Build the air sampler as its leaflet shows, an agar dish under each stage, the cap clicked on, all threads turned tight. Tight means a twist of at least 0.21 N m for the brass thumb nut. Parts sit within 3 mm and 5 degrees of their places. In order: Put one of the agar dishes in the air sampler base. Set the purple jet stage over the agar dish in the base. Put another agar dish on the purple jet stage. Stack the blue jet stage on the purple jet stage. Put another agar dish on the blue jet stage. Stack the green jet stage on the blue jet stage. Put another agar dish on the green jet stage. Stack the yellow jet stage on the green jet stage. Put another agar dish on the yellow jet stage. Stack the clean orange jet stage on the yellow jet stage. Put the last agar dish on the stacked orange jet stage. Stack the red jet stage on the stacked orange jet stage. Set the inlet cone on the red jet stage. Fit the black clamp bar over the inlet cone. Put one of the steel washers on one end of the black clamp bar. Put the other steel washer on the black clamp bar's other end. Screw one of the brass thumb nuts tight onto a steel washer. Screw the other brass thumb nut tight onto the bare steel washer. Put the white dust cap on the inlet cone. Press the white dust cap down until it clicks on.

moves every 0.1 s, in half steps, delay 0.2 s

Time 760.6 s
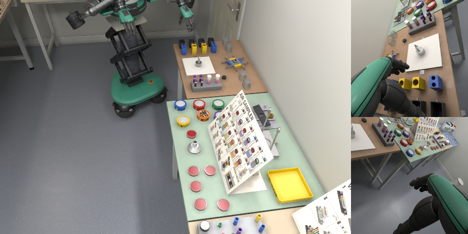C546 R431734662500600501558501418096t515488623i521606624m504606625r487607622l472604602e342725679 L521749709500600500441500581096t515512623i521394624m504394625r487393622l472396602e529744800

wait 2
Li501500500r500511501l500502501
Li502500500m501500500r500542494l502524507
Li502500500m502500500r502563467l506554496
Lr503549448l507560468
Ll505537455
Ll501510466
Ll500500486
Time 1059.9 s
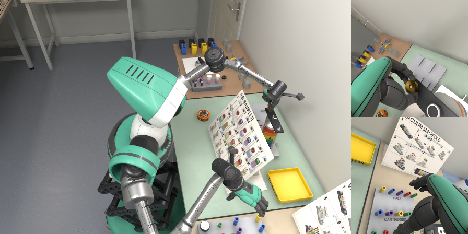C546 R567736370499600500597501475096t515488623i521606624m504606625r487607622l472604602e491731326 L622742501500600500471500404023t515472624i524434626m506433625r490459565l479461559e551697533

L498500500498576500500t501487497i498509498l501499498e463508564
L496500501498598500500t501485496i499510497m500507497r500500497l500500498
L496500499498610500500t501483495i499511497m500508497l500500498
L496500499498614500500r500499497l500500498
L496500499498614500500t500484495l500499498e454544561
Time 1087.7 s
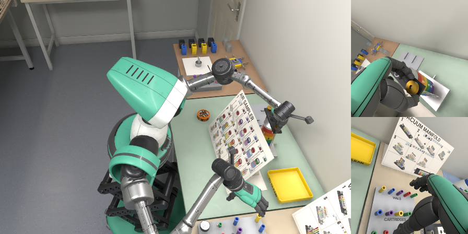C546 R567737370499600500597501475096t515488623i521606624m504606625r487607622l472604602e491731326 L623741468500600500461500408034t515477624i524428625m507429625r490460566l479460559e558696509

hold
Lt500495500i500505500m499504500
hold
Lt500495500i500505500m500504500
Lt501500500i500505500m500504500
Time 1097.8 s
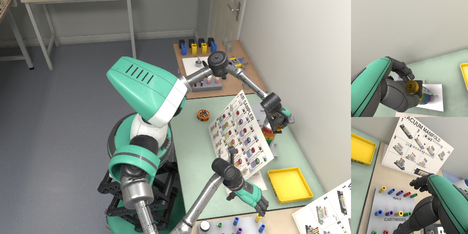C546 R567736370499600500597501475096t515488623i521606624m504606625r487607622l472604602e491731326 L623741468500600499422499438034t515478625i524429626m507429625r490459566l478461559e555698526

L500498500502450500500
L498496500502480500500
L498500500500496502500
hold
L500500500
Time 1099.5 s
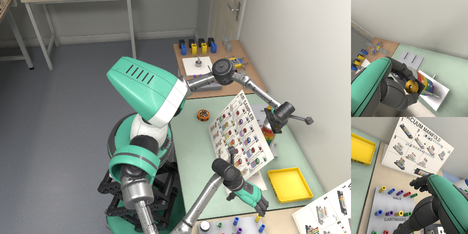C546 R567736370499600500597501475096t515488623i521606624m504606625r487607622l472604602e491731326 L623742467500600500461500408023t515472624i524435625m506434625r490460564l479461557e558696509

L498500502498602500500r500500497l500500498e475506596
L498500500498610502500
L498500500498614502500r500499497l500499498
L496500501498614500500e471538583
L496500499498614500500
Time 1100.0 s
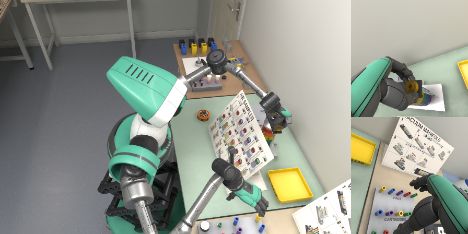C546 R567736370499600500597501475096t515488623i521606624m504606625r487607622l472604602e491731326 L623742468499600500407500462023t515472624i524435626m507434625r490460559l479460553e553697530

L498500498498610500500i499511497r500499499l500499499
L498500500498606502500e495536525
L498500500498604502500
L498498500498602502500i498510497m499508497r499499499e528540482
L500498500498604502500
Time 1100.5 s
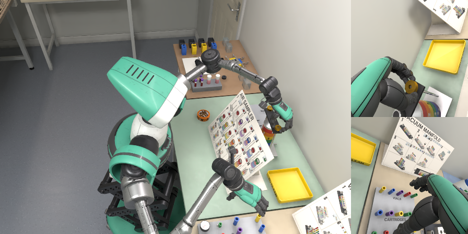C546 R567736370499600500597501475096t515488623i521606624m504606625r487607622l472604602e491731326 L623742468500600501420499560022t514472624i524435626m507434625r490458557l478459551e549707544

L500498500498610502500
L500498500498606500500
L500498500498592500500e537500408
L500498498500566500500
L500496498500534500500
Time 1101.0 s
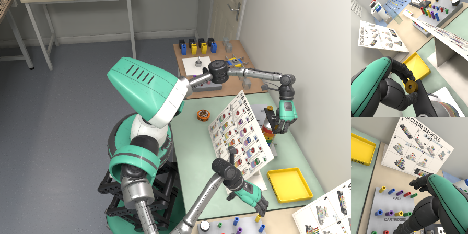C546 R567736370499600500597501475096t515488623i521606624m504606625r487607622l472604602e491731326 L623742468500600500505500600022t515472624i524435626m506434625r489457556l478459551e558715531

hold
hold
L498498500502492498500t501486496i499508498m500505498
L498498498502480500500t500495499i500503499m500502499
L500498500502452500500t500501500i500499500m500499500
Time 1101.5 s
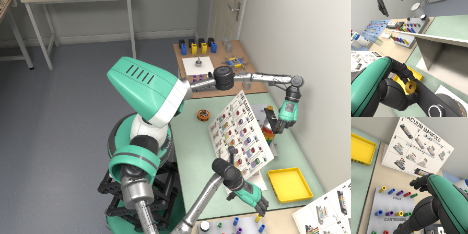C546 R567736370499600500597501475096t515488623i521606624m504606625r487607622l472604602e491731326 L623742468499600499535501594022t515472624i524435625m506435625r489457556l478459551e562714520

L500498500502426500500t501501500i500498500m500499500e465494582
L496498501500406498500t501501500i499498500m500497500
L496500501500396498500t501502500i500498500m500497500
L498500500500394498500t501503500i500496500m500496500
L498500500500396500500r500500501e467474537
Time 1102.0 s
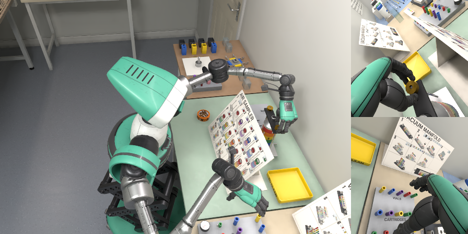C546 R567736370499600500597501475096t515488623i521606624m504606625r487607622l472604602e491731326 L623742468500600501484499599027t514475624i524434626m506433625r489457556l478459551e556713536

L498500498500396500500i500497500r501502503l501502503
L500500498500396498500r500502506l501502505
L500500498500394498500m500499501r500501504l500501504
L500498500500392500500r500500502l500500502e517460451
L502498500502390500500r500500502l500500502
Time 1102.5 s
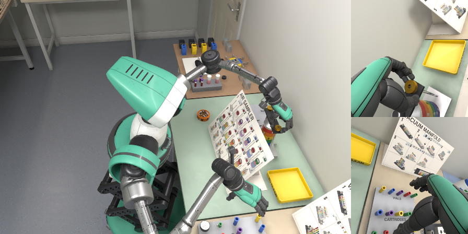C546 R567736370499600500597501475096t515488623i521606624m504606625r487607622l472604602e491731326 L623742468500600500409500542034t515478624i524429626m506429625r490459559l479460554e549707544

L502498500504390499500e528462415
L502500500502390500500r500500502
L500498500502390500500r500500502l501500502e528482399
L500500500502402502500r500500502
L498498498502418502500r500500502e514490413
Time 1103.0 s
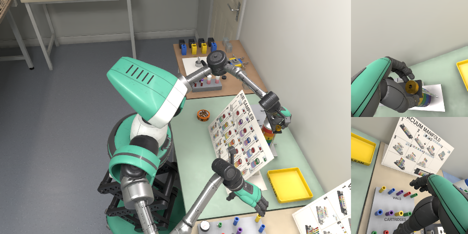C546 R567737370499600500597501475096t515488623i521606624m504606625r487607622l472604602e491731326 L623742468500600499411500455035t515478624i524429626m506428626r490459563l478461557e555698526

L498500498502448502500l500500501
Le498490474
hold
L498498502500500500500
hold
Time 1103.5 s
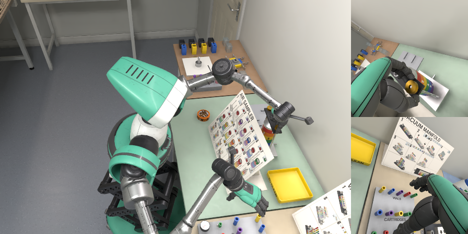C546 R567737370499600500597501475096t515488623i521606624m504606625r487607622l472604602e491731326 L623742467500600500461500408035t515478624i524429626m506428626r490459566l478461559e558696509

Lt500498500i500502500m501502500
Lt500495500i500506500m501505500
Lm500506500
Lt500496500i500506500m500506500
Lt500501500i500501500m500506500
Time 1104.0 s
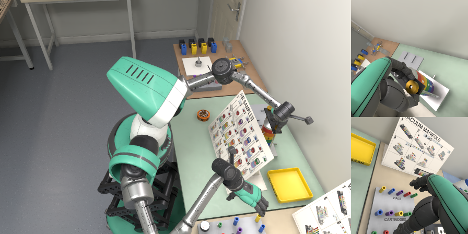C546 R567736370499600500597501475096t515488623i521606624m504606625r487607622l472604602e491731326 L623742467500600500461500408030t515476624i524431626m507431626r490459566l478461559e558695509

Lt500495499i499503499m500503499
Lt501488497i499506498m499504497r500500497l501500498
Lt501481495i499509497m499507496
L500500498500502500500r500500497l501500497
L500500500500524500500m500508497r500500497
L498500500500556500500l501500498
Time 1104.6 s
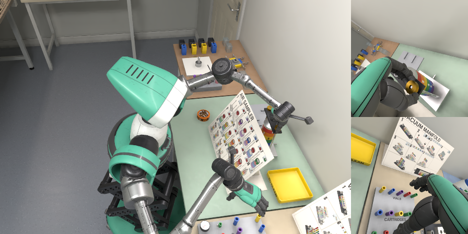C546 R567736370499600500597501475096t515488623i521606624m504606625r487607622l472604602e491731326 L623742468500600500461500408023t515473624i524435625m506435625r490459564l479461558e558695509

L498500502498584502500r500500497l500500498
L498500502498602502500e473504597
L498500500498610500500r500499497l500500498
L498500498498612500500
L498500498498614502500i498510497r500499498l500499498e471536583
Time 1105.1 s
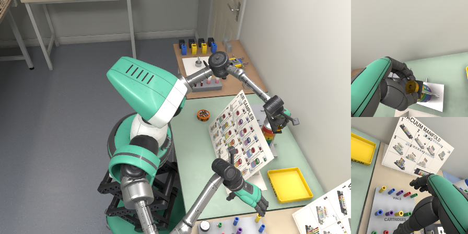C546 R567736370499600500597501475096t515488623i521606624m504606625r487607622l472604602e491731326 L623742468499600500423500436023t515472624i524435625m506435625r490460560l479461555e554695524

L498502498498614502500
L496500499498610500500
L498500500498604500500i498509498r499499499l500499499
L500500500498602502500
L500500500498602502500
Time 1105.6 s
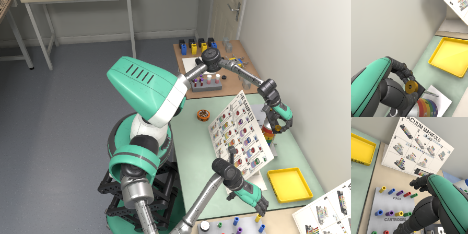C546 R567736370499600500597501475096t515488623i521606624m504606625r487607622l472604602e491731326 L623742468500600501406499534023t515472624i524435625m506434625r490459557l478460552e548705544

L500500500498604502500
L500500500498610502500
L500500500498606500500
L500498500498592500500
L500498500500566500500
